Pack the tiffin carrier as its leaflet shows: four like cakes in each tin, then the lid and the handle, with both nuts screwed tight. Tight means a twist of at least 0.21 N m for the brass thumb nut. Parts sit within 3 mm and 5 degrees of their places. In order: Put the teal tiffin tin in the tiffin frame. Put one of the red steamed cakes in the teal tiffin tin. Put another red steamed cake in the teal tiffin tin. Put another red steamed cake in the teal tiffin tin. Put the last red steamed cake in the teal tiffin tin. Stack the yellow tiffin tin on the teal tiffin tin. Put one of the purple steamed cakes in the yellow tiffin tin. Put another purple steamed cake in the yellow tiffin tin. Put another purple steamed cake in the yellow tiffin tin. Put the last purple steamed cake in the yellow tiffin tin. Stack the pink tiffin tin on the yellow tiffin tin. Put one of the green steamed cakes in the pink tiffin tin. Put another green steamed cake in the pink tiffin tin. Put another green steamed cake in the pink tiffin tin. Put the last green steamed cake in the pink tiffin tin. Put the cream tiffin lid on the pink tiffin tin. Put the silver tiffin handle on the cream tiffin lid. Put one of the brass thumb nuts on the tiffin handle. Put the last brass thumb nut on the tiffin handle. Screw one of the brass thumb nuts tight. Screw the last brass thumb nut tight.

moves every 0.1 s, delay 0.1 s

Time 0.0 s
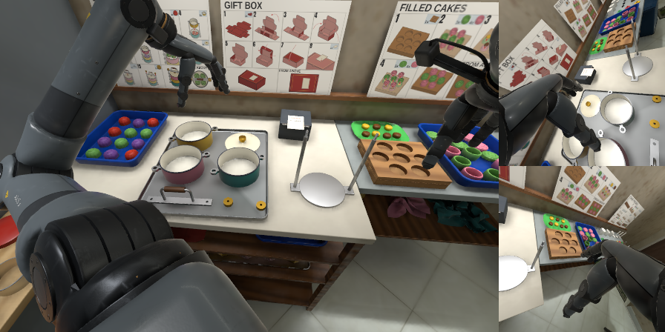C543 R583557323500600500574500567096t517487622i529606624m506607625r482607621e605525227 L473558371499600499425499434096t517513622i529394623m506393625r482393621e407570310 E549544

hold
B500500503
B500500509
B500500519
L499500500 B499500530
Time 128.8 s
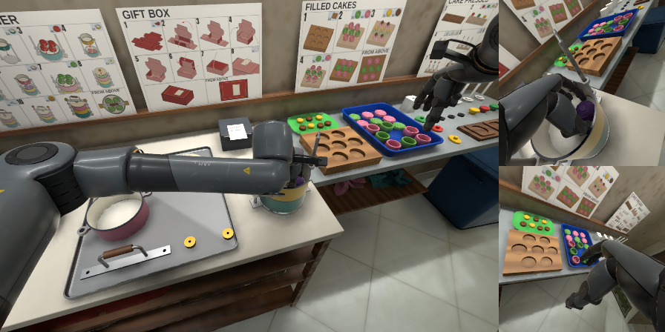C543 R602562360500600500539500592080t517499624i528595625m506595625r487540567e622526253 L531608347517598492470498405028t516484623i526424625m506456568r487459560e427557301 E493543

Li500498500m500500504r500501503
Lt501501500m500500505r500501505
Li500499500m500500505
Lr500500503
hold
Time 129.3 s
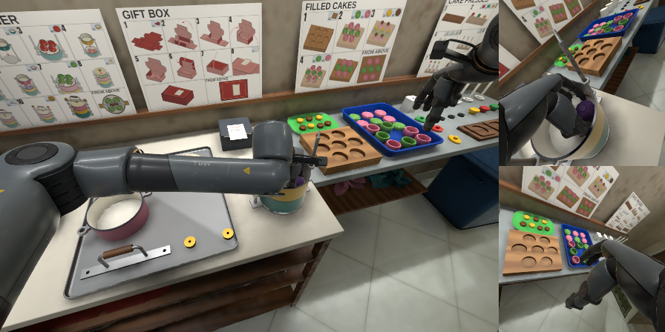C543 R602562360500600500538500592080t517499624i528595625m506595625r487540567e622526253 L531608347517598492470498405030t517485623i526422625m506457573r487460565e427557301 E493543

hold
L500478500m500500501
L500457499
L500446499e499471501
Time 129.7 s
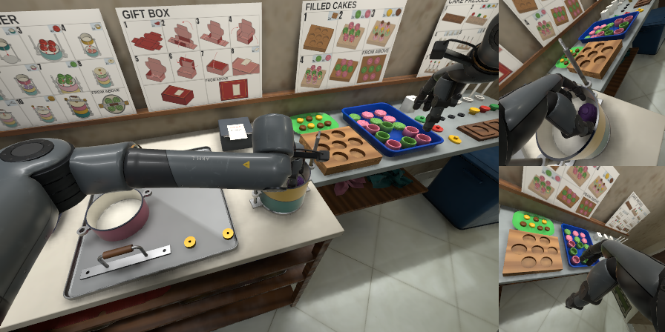C543 R602563360500600500538500592080t517499624i528595625m506595625r487540567e622526253 L531602347517598492470498405030t517485623i526422625m506457575r487460566e427556301 E493543

L500445499e501469500
L499444500e502471499
L496447500e502474498
L484453501
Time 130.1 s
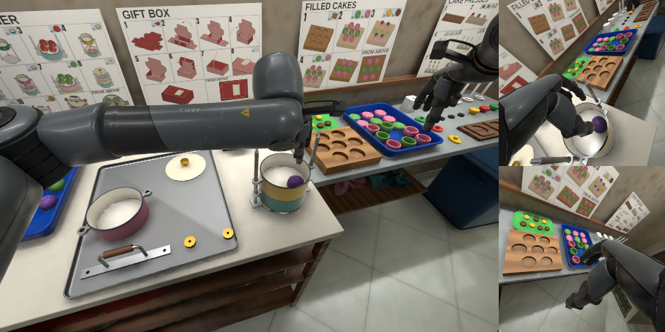C543 R602562360500600500539500592080t517499624i528595625m506595625r487540567e622526253 L530578347517598492470498405030t517485623i526422625m506457575r487460566e427543301 E493543

L469463502
L455479504
L446492506
L445499506e458503479
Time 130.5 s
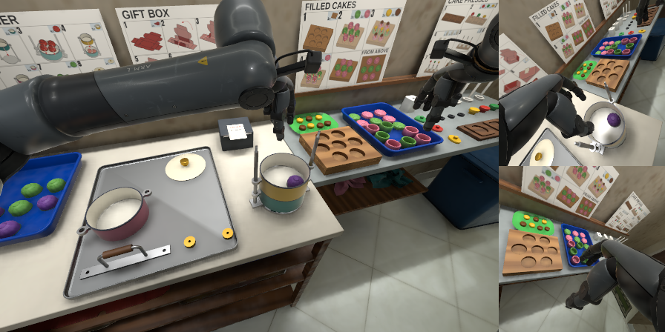C543 R602562360500600500538500592080t517499624i528595625m506595625r487540567e622526254 L515565349517598493470498405030t517485623i526422625m506457575r487460566e418537297 E493543

L445500506
L445500506
L446500505
L446501505
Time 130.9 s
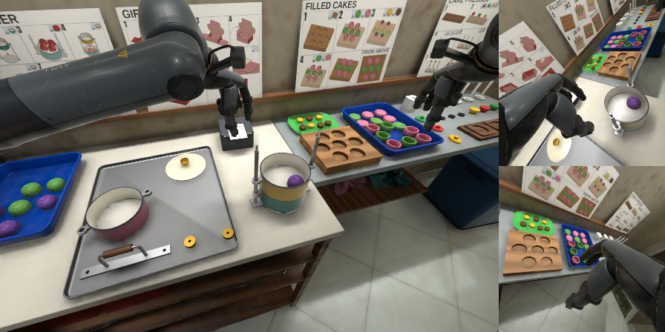C543 R602562360500600500538500592080t517499624i528595625m506595625r487540567e622526253 L491564351517598493470498405030t517485623i526422625m506457575r487460566e401539287 E493543

L445501506e472500471
L445500506e475497470
L444499505
L445499504
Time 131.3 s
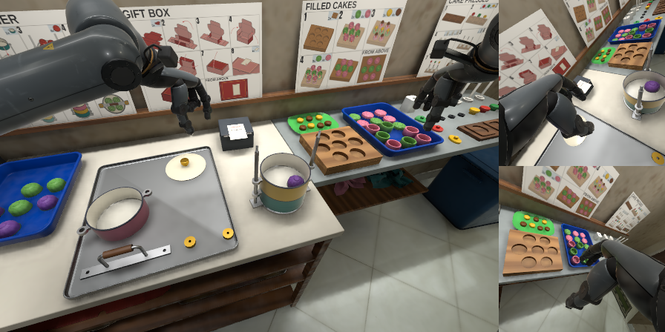C543 R602562360500600500538500592080t517499624i528595625m506595625r487540567e622526253 L467565353517598492470498405030t517485623i526422625m506457575r487460566e388540274 E493543

L446500503
L445500502
L445500500
L445500498499500500500
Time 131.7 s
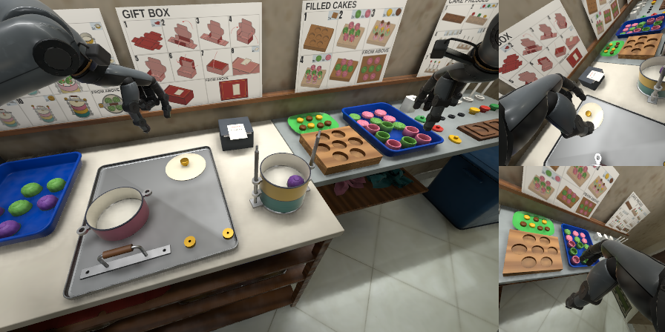C543 R602562360500600500538500592080t517499624i528595625m506595625r487540567e622526253 L443565354517598492470498405030t517485623i526422625m506457575r487460566e381540262 E493543

L445500496e492493475
L445500494
L446500493
L445500492
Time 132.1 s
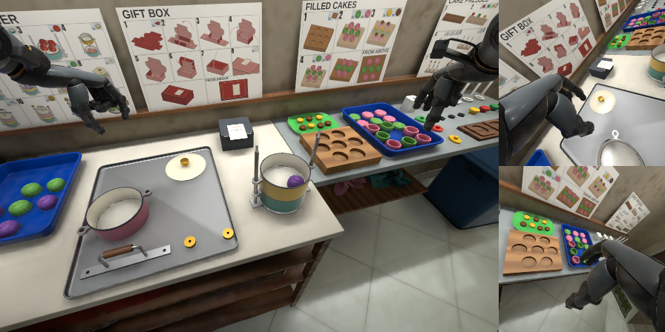C543 R602562360500600500538500592080t517499624i528595625m506595625r487540567e622526253 L419565352518598492470498405030t517485623i526422625m506457575r487460566e377537250 E493543

L446500492
L446500492
L445500492
L446500492
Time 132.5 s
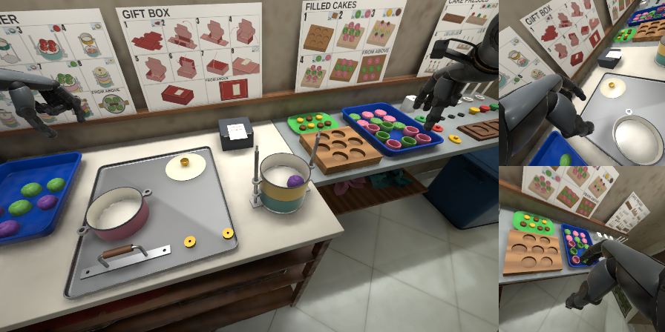C543 R602562360500600500538500592080t517499624i528595625m506595625r487540567e622526253 L395565348518598492470498405030t517485623i526422625m506457575r487460566e376536243 E493543

L446500492
L446500492499500500500e501499503
L447502492
L448506492
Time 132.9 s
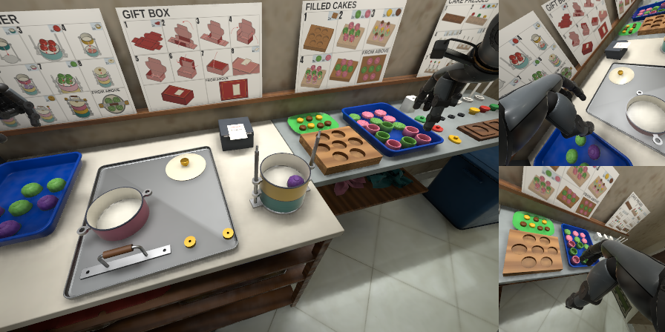C543 R602562360500600500538500592080t517499624i528595625m506595625r487540567e622526253 L371565344518598492470497405030t517485623i526422625m506457575r487460566e376536242 E493543

L452515492
L467531495500499500500
L482546498
L493553499
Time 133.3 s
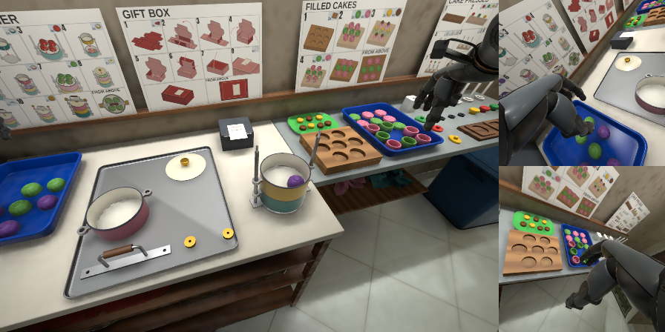C543 R602562360500600500538500592080t517499624i528595625m506595625r487540567e622526253 L354575341519598492470497405030t517485623i526422625m506457575r487460566e376539246 E493543

L498555500
L500555500
L501554500e498513502
L501555500e499514504
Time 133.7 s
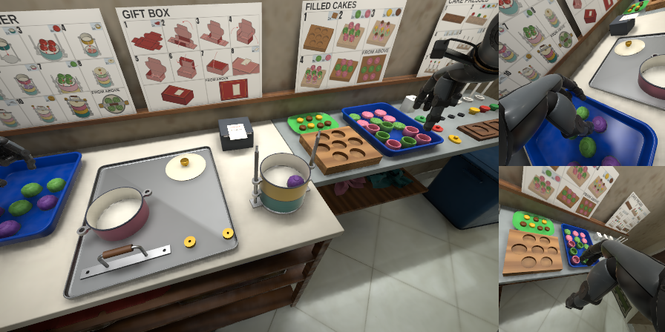C543 R602562360500600500538500592080t517499624i528595625m506595625r487540567e622526253 L353599341519598491470497405030t517485623i526422625m506457575r487460566e374546244 E493543

L500550500500500500500
L500531500
hold
hold
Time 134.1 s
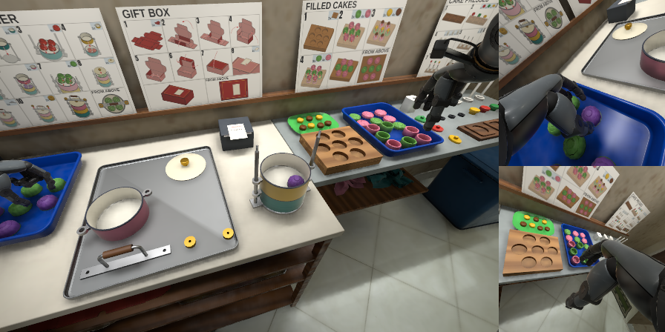C543 R602562360500600500538500592080t517499624i528595625m506595625r487540567e622526253 L353616341519598491470497405030t517485623i526422625m506457575r487460566e375552246 E493543

hold
hold
hold
L500509500t500502500i500498500
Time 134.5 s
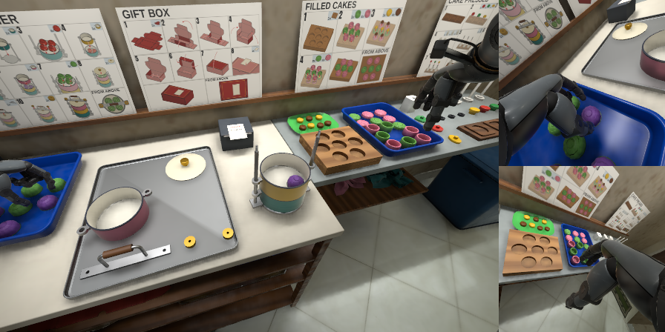C543 R602562360500600500538500592080t517499624i528595625m506595625r487540567e622526253 L353616341519598491470497405030t517485623i526422625m506457575r487460566e374552246 E493543

L500518500
L500520500t500501500i500499500
L500515501
L500508500
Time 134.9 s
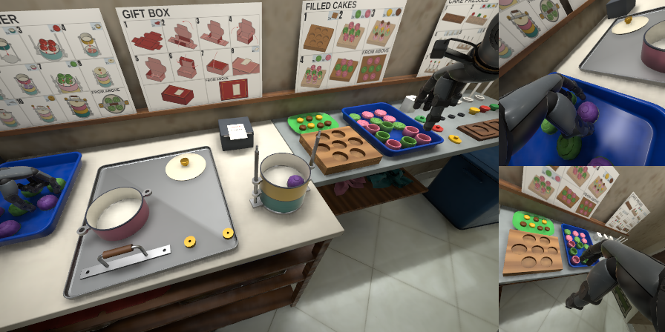C543 R602562360500600500538500592080t517499624i528595625m506595625r487540567e622526253 L353622341519598491470497405032t517487623i527420625m506457575r487460566e375554247 E493543

hold
hold
hold
Lt500497500i500503500
Lt500495500i500505500
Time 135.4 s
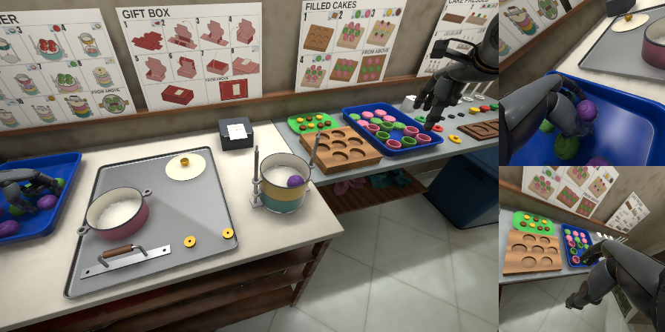C543 R602562360500600500538500592080t517499624i528595625m506595625r487540567e622526253 L353624341518598491470497405032t517487623i527421625m506457575r487460566e375555248 E493543

Lt500495500
Lt500496500i500505500
Lt500499500i500502500
Lt501497500i500504500m500500497r500500498
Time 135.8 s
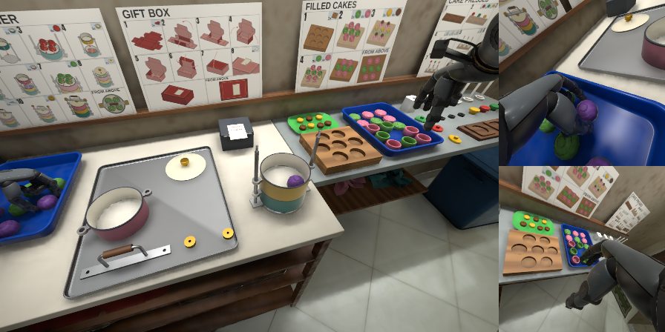C543 R602562360500600500538500592080t517499624i528595625m506595625r487540567e622526253 L353623341518598491470497405026t517483623i526425625m506457575r487460566e375555248 E493543

L500497500r500500497
L500481500500501500500t501495499i500505499m500500497
L500463500t500494499m500500497r500500497
L500451499500502500500i500505499m500500497
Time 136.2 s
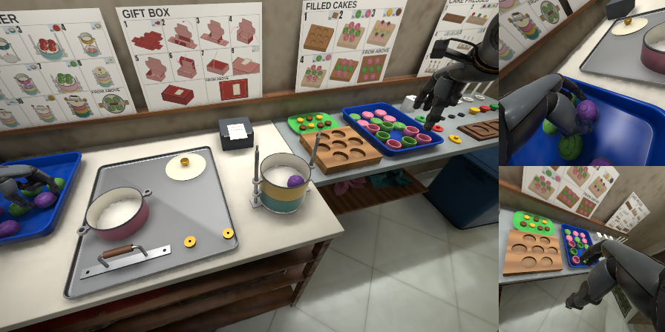C543 R602562360500600500538500592080t517499624i528595625m506595625r487540567e622526253 L353618341518598491469497405025t517483623i526426625m506456572r487460563e375554247 E493543

L501446499500504500500m500500497r500499498
L500444500500505500500e502482503
L499445500500504500500
L500446500500504500500
